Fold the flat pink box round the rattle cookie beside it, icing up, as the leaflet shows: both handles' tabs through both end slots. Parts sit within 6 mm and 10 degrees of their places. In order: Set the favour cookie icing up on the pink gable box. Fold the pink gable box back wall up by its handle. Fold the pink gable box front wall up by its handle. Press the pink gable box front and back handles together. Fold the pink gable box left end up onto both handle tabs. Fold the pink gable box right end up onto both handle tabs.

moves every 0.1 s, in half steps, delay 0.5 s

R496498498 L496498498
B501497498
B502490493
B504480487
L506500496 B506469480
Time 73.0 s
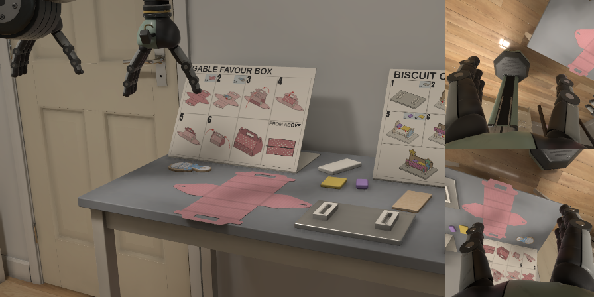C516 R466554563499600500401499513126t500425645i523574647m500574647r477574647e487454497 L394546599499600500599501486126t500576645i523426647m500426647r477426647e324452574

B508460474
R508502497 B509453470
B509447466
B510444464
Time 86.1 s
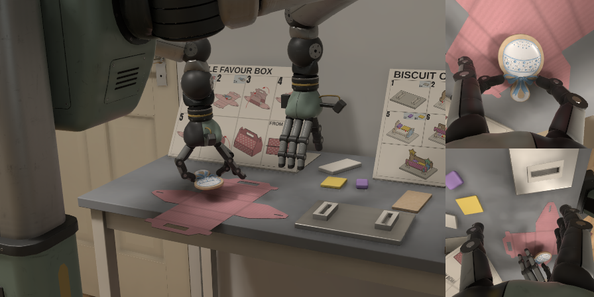C516 R544596568500600500447500416126t500424645i523574647m500574646r477573647e565495503 L487615586504600501404504472050t500536633i523415642m500468632r477422645e416517598

L502506479500474500500e512518490
L500508487500486500500e508514493
L498510495e504506497
hold
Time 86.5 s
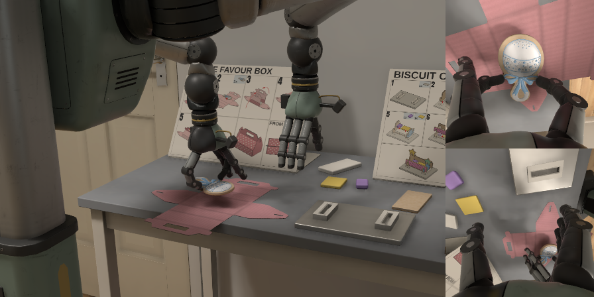C516 R544596568500600500446500416126t500424645i523574647m500574646r477573647e565494503 L489615576503600503426504433050t500536633i523415642m500468632r477422645e421517595

L497500501500500500500
hold
hold
hold
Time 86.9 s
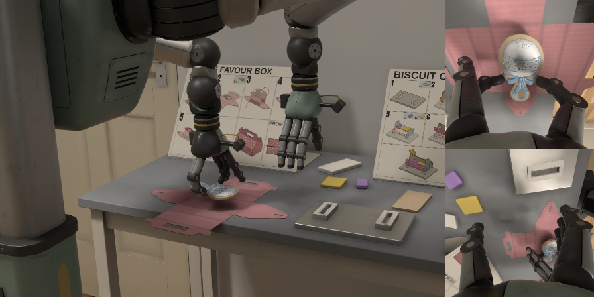C516 R544596568500600500446500416126t500424645i523574647m500574646r477573647e565494503 L490616572503600504438505422050t500536633i523415642m500468632r477422645e424520593

hold
hold
L497498501
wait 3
Ri500502499r500502499
Ri500509496r500510496
Ri500517491r500517491
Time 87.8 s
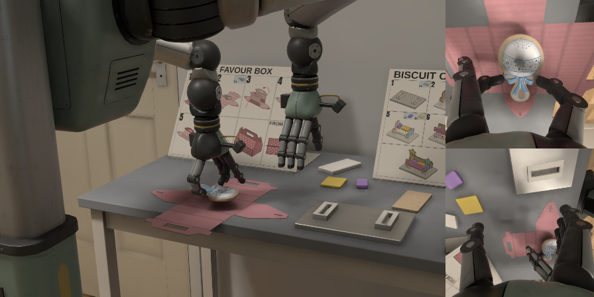C516 R544596568500600500446500416126t500424645i523574647m500574646r477573647e565495503 L490617572503600504438505422050t500536633i523415642m500468632r477422645e424520593

Ri500524486r500522487
Ri500517489
Ri500512491r500513491
Ri500507494r500509493
Ri500505496
hold
Rt500504500m500496500 L498502499500498500500
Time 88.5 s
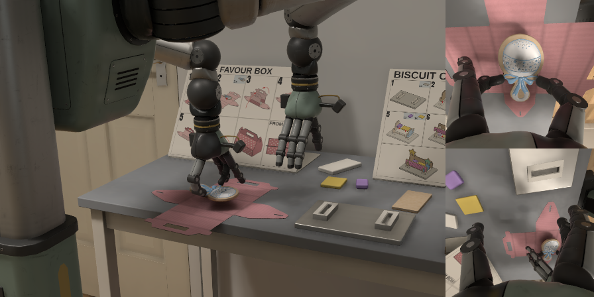C516 R544596568500600500446500416126t500424645i523589639m500574646r477588640e565495503 L490617572503600504438505422050t500536633i523415642m500468632r477422645e424520593

Rt500507500m500492500 L501506503500496500500
Rt500510500m500490500 L503514504500496500500
Rt500511500m500489500 L503524504501496498500
Rt500510500m500489500 L501526503501496498500
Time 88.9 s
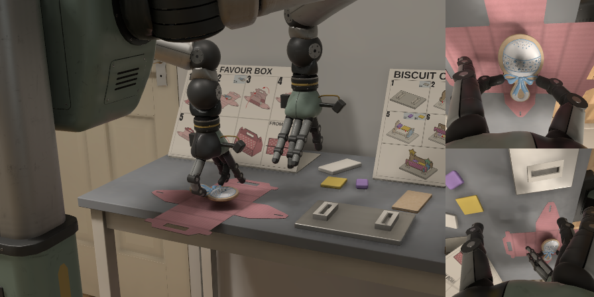C516 R544596568500600500446500416126t500424645i523602630m500574646r477602630e565495503 L490617572503600504438505422050t500536633i523414642m500468632r477422645e424520593

Rt500508499m500489500 L499518502
Rt500506499m500489500 L498510499
Rt500506499m500489500
Rt500506500m500488497
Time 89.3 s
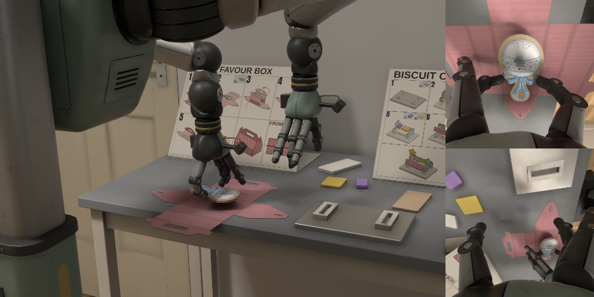C516 R544596568500600500446500416118t500431646i523603629m500566647r477602629e565495503 L491619573502600504439505421050t500536633i523414642m500468632r477422645e425521593

Rt500508500m500488493
Rt500509500m500488488
Rt500509500m500490487
Rt500509496m500496493
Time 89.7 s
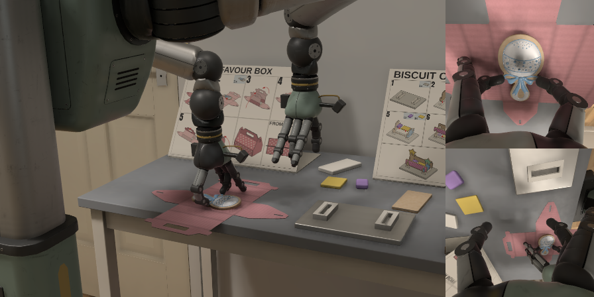C516 R544596568500600500446500416095t500441645i523603629m500553647r477602629e565495503 L491624574503600504441505420050t500536633i523414642m500468632r477422645e425524592

Rt500509493m500498495
Rt500509490
Rt500509489m500499498
Rt500505493
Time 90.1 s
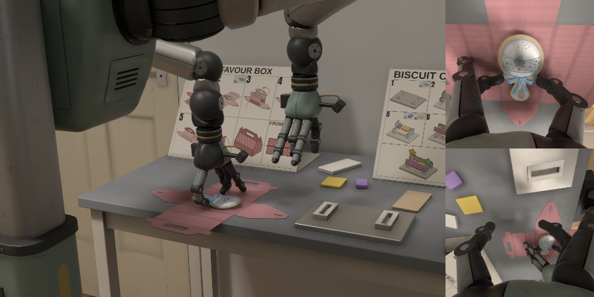C516 R544596568500600500446500416073t500448645i523603629m500538640r477602629e565495503 L491624574503600504441505420050t500536633i523414642m500468632r477422645e425524592

Rt500503495 Lt500489496m500515495
Rt500502497 Lt500495498i500499499m500507498
Rt500501499m500498499 Lt500500501i500499500m500500501
Rt500502502i500498502m500494498r500499501 L498496499t500501501m500499501
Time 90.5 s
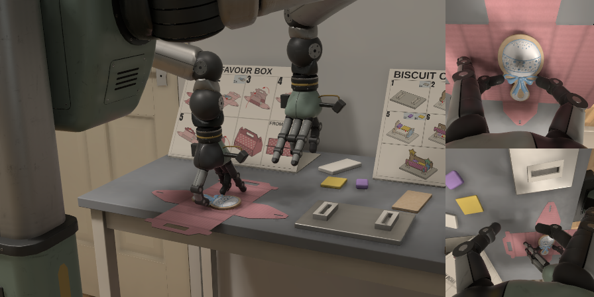C516 R544596568500600500446500416056t500459640i523603629m500532632r477602629e565495503 L491624574503600504441505420050t500536633i523414642m500468632r477422645e425524592

Rt500499501i500499500m500501500r500500499 Lt500501502m500499502
Rt500501498 L498494499t500502502i500498499m500498503r500498499
Rt500500497i500501499m500503501 L498490499t500502503i500492494m500497505r500488493
Ri500502498r500504496 L498480499t500502502i500490493m500497504r500486492
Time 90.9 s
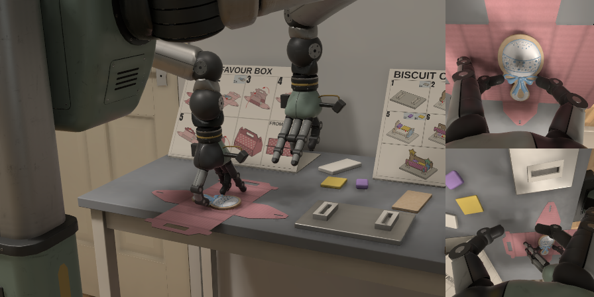C516 R544596568500600500446500416049t500465631i523603629m500532631r477602629e565495503 L491624573503600504441505420050t500536633i523414642m500468633r477422645e425524592

Ri500502498r500504496 L496468498t500501501i500493495m500498502r500484491
Ri500504496r500504496 L486462484500522500500i500488491r500485490
Ri500504496r500504496 L472460462501554498500i500492493r500489492
R494500504499500502500i500504496r500504496 L460472445501578498500i500493494r500493494e485472513
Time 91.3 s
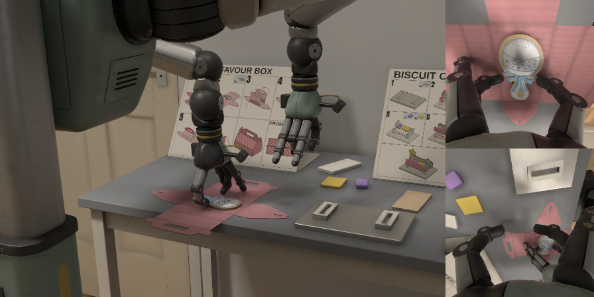C516 R544596568500600500446500416047t500466631i523600632m500531630r477600631e565495503 L491623573503600504441505420053t500537634i523414642m500466635r477422645e425524592

R487502514498500504500r500504496 L452488434503594499500e488474510
R478506532496500507500 L450498429501600498500t500501500i500497498e489482508
R468510547495500511500 L450498429501602498500i500496496r500497497e489484508
R458514564492498516500 L449498431499602497500i500497497e494488504
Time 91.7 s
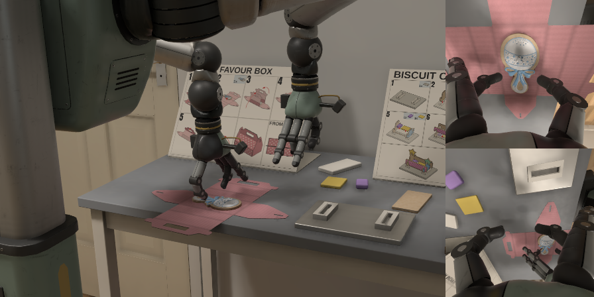C516 R544596568500600500446500416048t500466629i523598633m500532631r477599632e565495503 L490617572503600504436505424058t500539637i523405636m500463638r477405636e424520593

R452518572491498518500i500504496r500504496 L449498431499600497500e496490503
R447520577490498520500 L450504429499600497500e505492498
R446520578490498520500 L452510430498598499500
R448528575491498518500i500506494r500504496 L465528449498572499500
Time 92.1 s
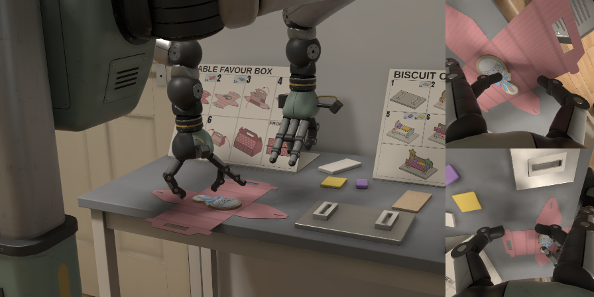C516 R541597571497600498446497416048t500466629i523598633m500532631r477599633e563495507 L481614558507600502402507480058t500539636i523400632m500463638r477401632e420515596

R451538569491498518500e379544592 L483550476498534499500
R464548551494498513500e386552574 L494552495
R482554529i500504496r500504496e420560541 L499538502500500500500
R494550508502500501500 L502526501
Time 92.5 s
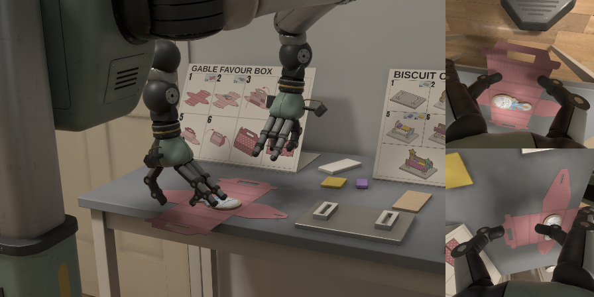C516 R531601586483598491449484416048t500466629i523598633m500532631r477598633e552500525 L470614543508600495416510554058t500539636i523398629m500463638r477400632e420512596

R501534498 L503522499
R500516496 L502520501
Rr500506494 L501520503
R499498497i500504496 L499512502
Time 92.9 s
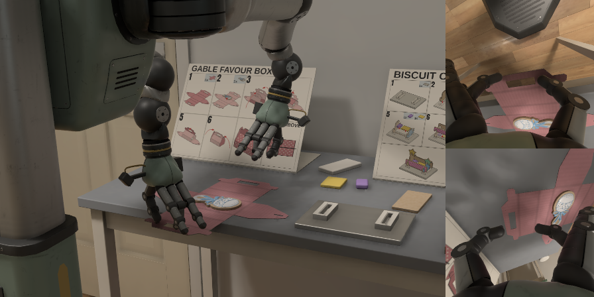C516 R521609601471594483454471416048t500466629i523599632m500532631r477598633e529510543 L466623536506599492439510579058t500539636i523397629m500463638r477400632e422518595

Rr500504496 L498504499
Rr500504496
hold
Ri500504496r500504496
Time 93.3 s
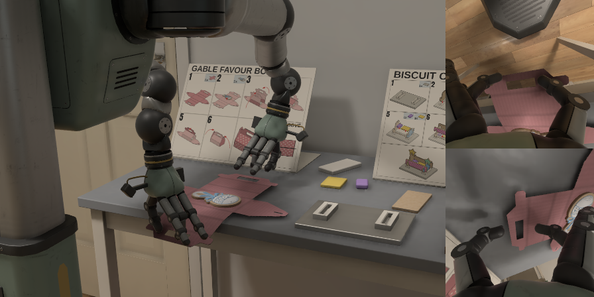C516 R521618602470594484454471416048t500466629i523598633m500532631r477598633e523517546 L466628537506599492439510579058t500539636i523397629m500463638r477400632e422521594

Lt500499500
hold
R496498494
R497498492i500504496r500504496
hold
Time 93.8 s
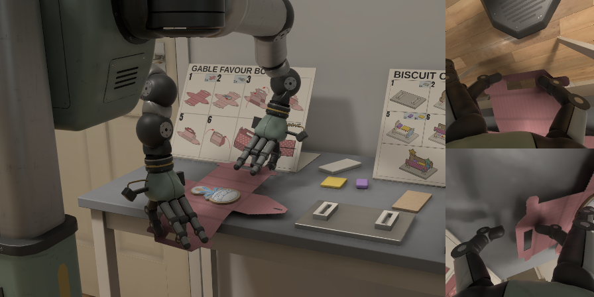C516 R521618603471594484454471416048t500466629i523598633m500532631r477598633e523517546 L466630537506599492439510578058t500539636i523397629m500463638r477400632e422523594

hold
R493500483
R489502468i500504496r500506494
R484500459 Lt500501500
R479498461
R484496474r500504496
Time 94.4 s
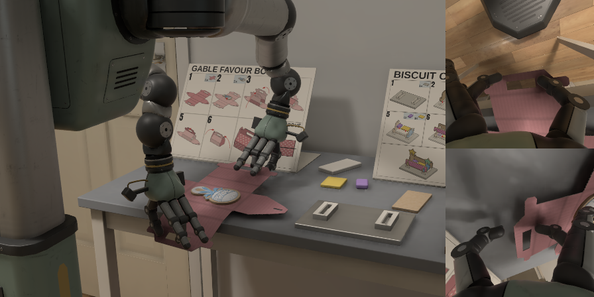C516 R521618602471594484454471416048t500466629i523598633m500532631r477598633e524517545 L466630537506599492439510578058t500539636i523397629m500463638r477400632e422523594

hold
Ri500504496
hold
hold
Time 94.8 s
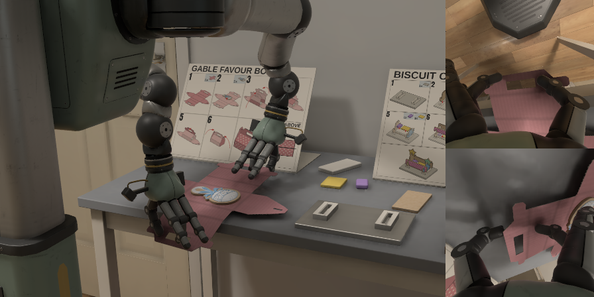C516 R519618597471594484454472416048t500466629i523597634m500532631r477599633e533515540 L466630537506599492439510578057t500538636i523397629m500463638r477400632e422523594

R497498496r500504496
L499492497500504500500t500497495m500503495r500497497
R499500497i500504497 L499478497500510500500t500495493m500504493
R499502497 L501456498500520500500m500504494
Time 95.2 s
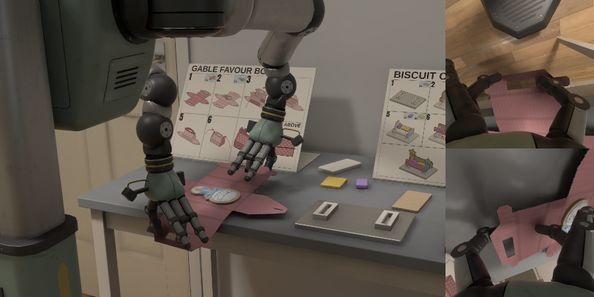C516 R517618594471594484454472416048t500466629i523597634m500532631r477599633e537514538 L466630537506599492439510578058t500539636i523397629m500463638r477400632e422523594

R496504498503500499500r500504496 L501432503503536499500m500504496
R498506499i500504496 L500432531506552496500t500499498e491428514
R499508497503500499500i500504497 L500462573508562493500t500499499e464436523
R498510499503500499500 L501488603507564490500t500498501e443452530
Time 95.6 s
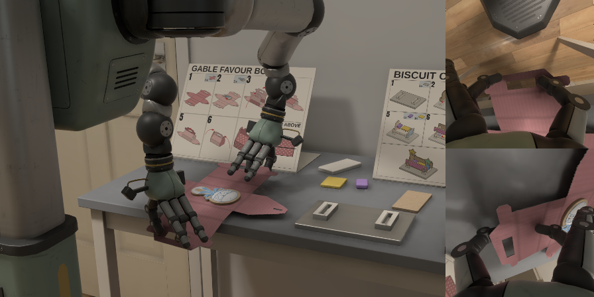C516 R517618594471594484454471416048t500466629i523597634m500532631r477598633e537514538 L466629537506599492441510580055t500537634i523397629m500465636r477400632e422522594

R497508501r500504496 L501498612508564488500t500499503i500501501m500506498r500497498
R497504501501500498500r500506494 L501498612507564486500t500501501i500500501m500501500r500497497
R497504496 L499500611505562485500t500500501m500502500
R497500496501500498500 L499504606504560487500t500499499m500498501r500498498
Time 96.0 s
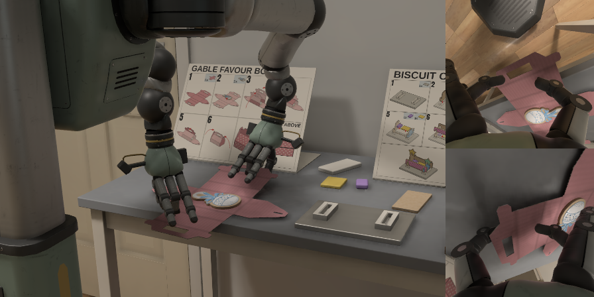C516 R517620594471595485454473416048t500466629i523600632m500532631r477598633e537515538 L467616542506600493468509594046t500533628i523397629m500469631r477401632e422511596

Rr500504496 L500510605503560486500
R499498497 L499524580502546487500i500499499e463522508
L499538539501522494500e484540506
L498542508501506498500m500499500
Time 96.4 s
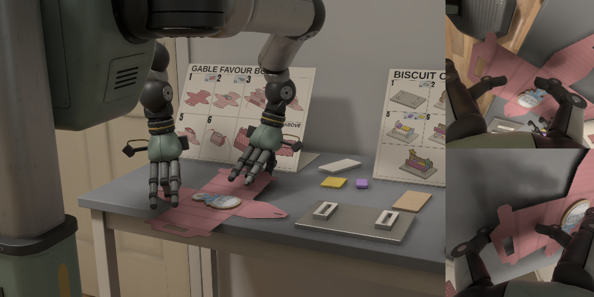C516 R517622595472595486453474415048t500466629i523603629m500532631r477598633e537516537 L468616567512599493517505598043t500533630i523397629m500472630r477399631e409502602

L501530498
Rr500504496 L500518496
L499512497e503520499
L498510499i500501501e498518499
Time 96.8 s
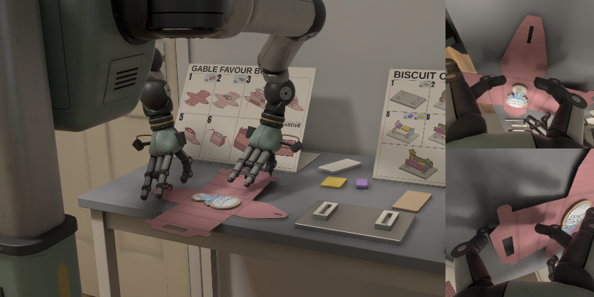C516 R517622594472595486453474415048t500466629i523603629m500532631r477599633e537516537 L468620586517598489552501586043t500532629i523399630m500471630r477397629e397502605

Rt500500501 Lm500500501e500518500
Rr500504496 Lt500500501i500501501
Lm500500502
Lt500500502
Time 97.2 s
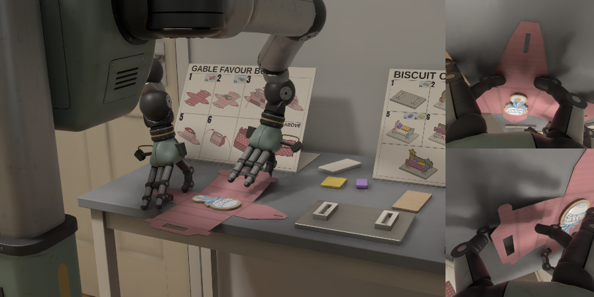C516 R517622594472595486453474415048t500466629i523603629m500532631r477598633e537516537 L468626586517598489553501585044t500532628i523398629m500470630r477397629e398508605

Li500501501m500500503
Rr500504496
R500498500 Lt500500502
hold
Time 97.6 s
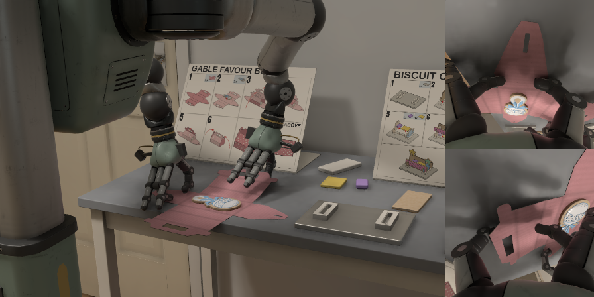C516 R517622594472595486453474415048t500466630i523603629m500532631r477598633e537517537 L468626586517598488553501585044t500532628i523397629m500470629r477397629e397510605

Rt500501499 Lm500500503
Rr500504496 L497510496i500502500
hold
R498496499m500498500r500505496 Li500500499
R494486499502502501500t500504500m500495500 Li500498498m500500503
R490474497500504500500 Li500496497
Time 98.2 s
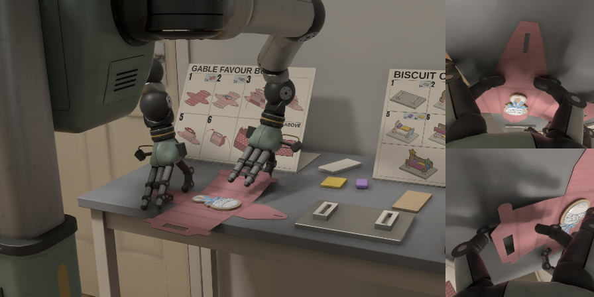C516 R517622594472595486453474415048t500466630i523603629m500532631r477598633e537517537 L468626587518598489553500585044t500531629i523397629m500470630r477397629e397510605

R492468494t500499501m500495500 Lt500501502i500497497
R493466492499502497500m500495500 Li500501502
R494468490m500495500 Li500502502m500500503
R493468488499500497500m500495500
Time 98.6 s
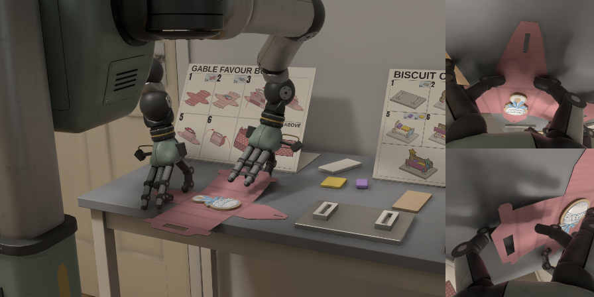C516 R517621595472595487453474415047t500467629i523603629m500531631r477598633e537517537 L468626586518598488553501585044t500531629i523398629m500470630r477397629e397509605

R490466484m500495500
R487466480499500497500m500495500 Li500497497
R486464478500500496500m500495500 Li500497497
R485466472503500495500m500495500 Lm500499503
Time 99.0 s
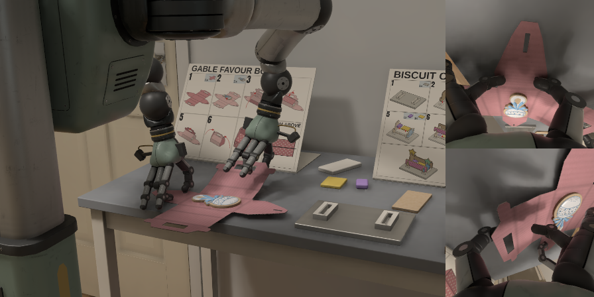C516 R515615594473595487451475417041t500467630i523603629m500525630r477602630e540513536 L468626586518598489553500585044t500531629i523396627m500470630r477397629e397509605

R484470470503502495500m500495500 Li500498498
R482474469503502495500m500495500 Li500499499
R482482469503500495500m500495500 Li500497497
R483486472503500495500m500495500 Lt500501501i500498498
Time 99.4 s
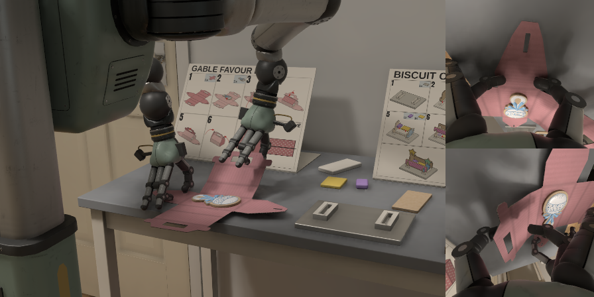C516 R513608590475596487450476417036t500466630i523603629m500519630r477602630e544509533 L468626586517598488553501585043t500532629i523398629m500470630r477397629e397509605

R485490475503500495500m500495500
R488492479504500495500m500495500
R490496484504500495500m500495500
R495500488503500495500m500495500 Lm500498503
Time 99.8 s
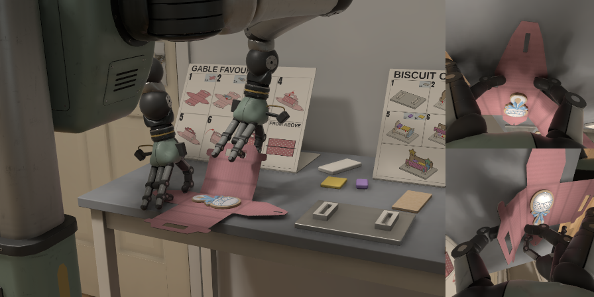C516 R509602584479597489449480417031t500465630i523603629m500514630r477602630e549505528 L468626586518598489553500585043t500532629i523398629m500470631r477397629e397509605

R496502494t500502500i500499501m500498498 Li500499498
Rt500505499i500495504m500496496r500498501
R498500499500500500500t500508498i500494505m500493494r500495504 Li500499498
Rt500508498i500494505m500492495r500492506 Li500497496
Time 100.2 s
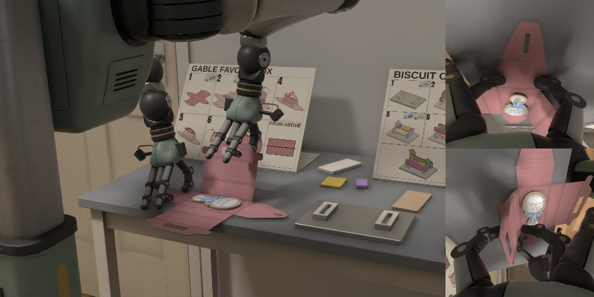C516 R507600579483598492448484416025t500465630i523603629m500508631r477602630e552504524 L468626586518598489553500585043t500532629i523397629m500470630r477397629e397509605

R499498497t500506498i500494505r500494505 Li500497496
Rt500510496i500494505m500491498r500496503 Li500497495
Rt500509497i500493505m500492499r500498501 Li500496495
Rt500509497i500493504m500493499 Li500495494
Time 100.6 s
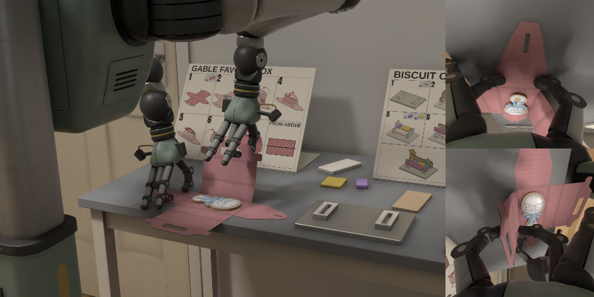C516 R506600578485599493447486416019t500467630i523600631m500504628r477600632e553503524 L468626586517598488553501585043t500532629i523398630m500470630r477397629e397509605

Rt500508498i500494504 Li500495493
Ri500494504r500502499 Li500494492
Rt500508498i500493504m500495498 Li500497497m500497503
Ri500496502m500494497 Li500499499
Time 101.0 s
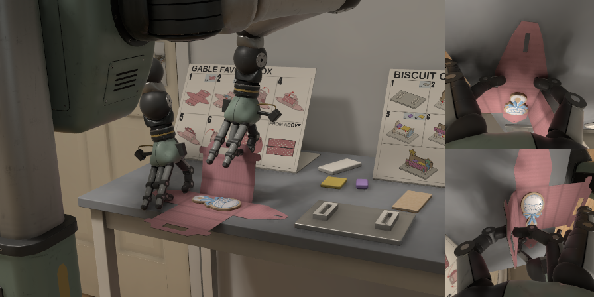C516 R506600578485599493447486416002t500476628i523594636m500495624r477590639e553503524 L468626586517598488553501585044t500532629i523398629m500470630r477397629e397509605

hold
Ri500498501m500494496 Lt500501501i500500499
R496504494512502493500e507496490 Li500499499
R491506487529504481500 Li500501501
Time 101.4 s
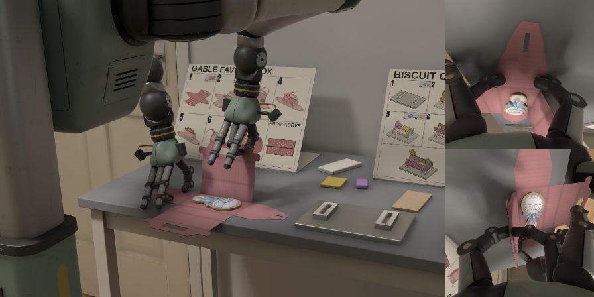C516 R506600578485599493447486416000t500479628i523587641m500494626r477585642e553503524 L468626586518598489553501585044t500532629i523396627m500470630r477397629e397509605

R487510480537504474500 Li500499499
R485512480539504475500 Li500501501
R487514480538504476500
R488516483538504476500
R490512488527502482500i500499500m500493495
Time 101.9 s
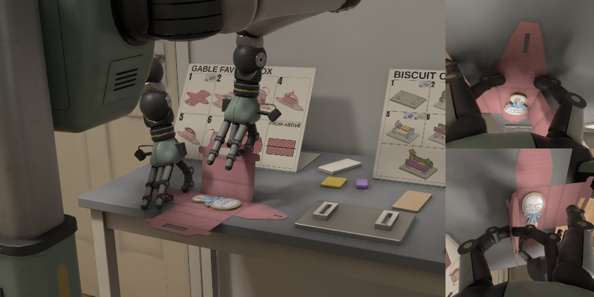C516 R506600578487599497447490416000t500480628i523582644m500494626r477589640e554503523 L468626586518598488553501585044t500531629i523398629m500470630r477397629e397509605

hold
R498500499504500497500
Ri500498501 Lt500501501
hold
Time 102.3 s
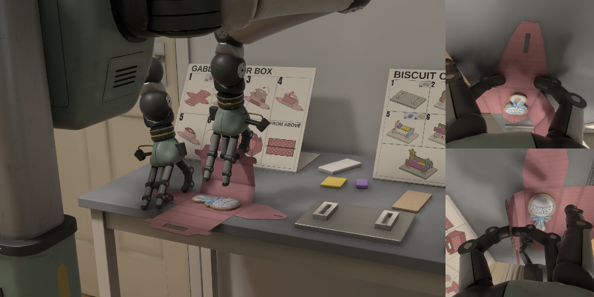C516 R504602574506597525446524420000t500480628i523581644m500495626r477589640e556504519 L468626586517598488553501585044t500532629i523398629m500470630r477397629e397509605

Li500502500m500496504
hold
R497500496t500504498m500495496 Li500502501
R491500487503502499500t500501500m500499499e496496509 Li500504502
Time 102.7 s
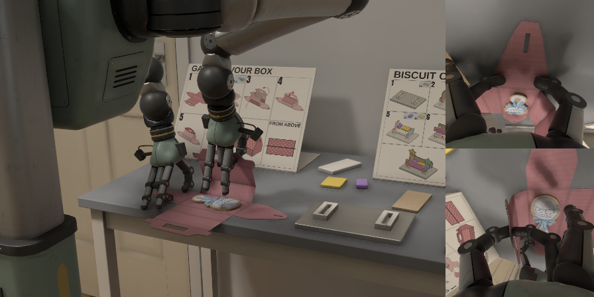C516 R503603573514592537447538424000t500480628i523580644m500495627r477589640e555506521 L468626586517598488553501585044t500532629i523397629m500470630r477397629e397509605

R485502477504502497500t500499500i500501500m500501500 Li500504502
R477506469507500495500 Li500504501
R474508463508500493500t500499500m500501500 Li500498496m500495503
R471504459503500495500t500499500m500501500e460488545
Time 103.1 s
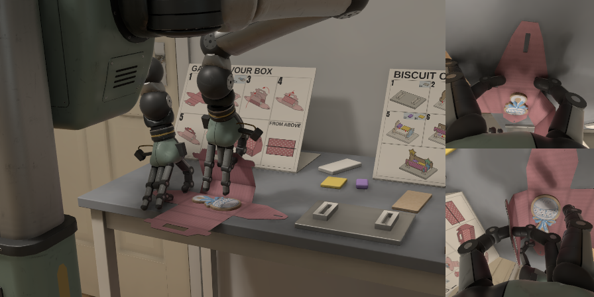C516 R503603573514592537447538424000t500480628i523578645m500495627r477589640e555506521 L468626586517598488553501585044t500532629i523399630m500470630r477397629e397509605

R467504457496500494500t500496499i500499500m500504500e441468558 Li500500498
R462512450495500493500t500493499i500509494m500513501r500506496e418468573 Li500497496
R458522444495500493500t500490500i500516490m500521503e399474575 Lm500495503
R458532440495500493500t500488500i500518489m500523503r500511492e385488571 Lt500501502
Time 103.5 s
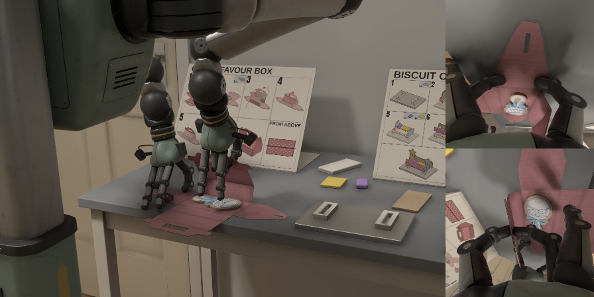C516 R499604568517590540448543426000t500478629i523579645m500496627r477589640e552506524 L468626586517598488553501585044t500532629i523399631m500471631r477397629e397509605

R460528440495502496500t500485503i500516489m500520502e381494562 Li500495495
R461520439493502496500t500483508m500516501r500507494e386490547
R459516433488500497500t500485511i500506495m500512501r500507494e397502534 Li500494495
R455526429487500496500t500490510r500504497e406536528
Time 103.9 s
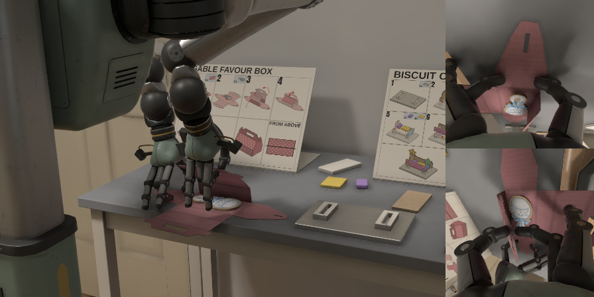C516 R492607557521590539450544425011t500474628i523582643m500503627r477590639e540501536 L468626586517598488553501585044t500532629i523402631m500470631r477397629e397509605

R456540434489500495500t500503503i500502498r500504496e413558518
R467554457493500496500t500509498m500502500r500503497e443564508 Li500495496
R482558478494502499500t500509497i500501499r500502498e476552499 Lt500502502
R492546489t500507496e495536497 Li500496497
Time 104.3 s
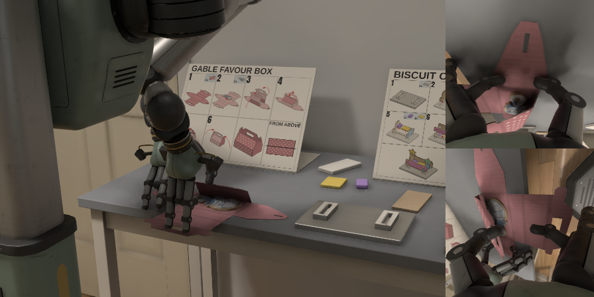C516 R484612544524591535452542423050t500458633i523600632m500526630r477597634e514499550 L468626587517598488553501585044t500531629i523401631m500470631r477397629e398509604

R499528497t500505495e504524495 Li500499500
R501512498t500504495e510510498 Li500501501m500496503
Rt500503496e510504498 Lt500503502
Rt500503496
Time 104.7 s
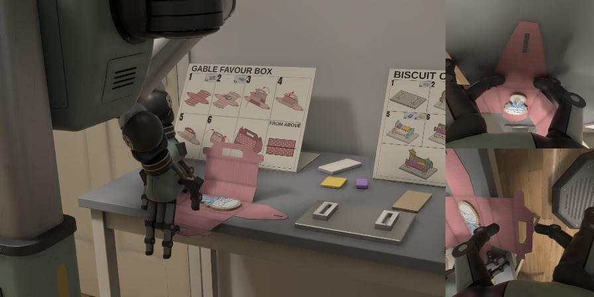C516 R475622532527592528453538421057t500457638i523602630m500531631r477602630e495509554 L468626587518598488553501585044t500531629i523398629m500469631r477397629e397509605

Rt500502498
R504500502t500501498m500497500
R514502511t500504499m500495500
R525502521t500504499m500495500 Lm500497503
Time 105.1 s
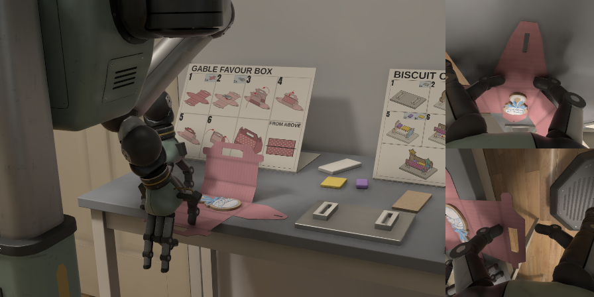C516 R475627532527592527452537421051t500464633i523603629m500532631r477602629e494515554 L468626587518598489553500585044t500531629i523397628m500469630r477397629e397509605

R523498522m500495500
R515492519t500503500m500495500 Lt500503502
R508478511t500505500m500495500
R505464504t500506500m500495500
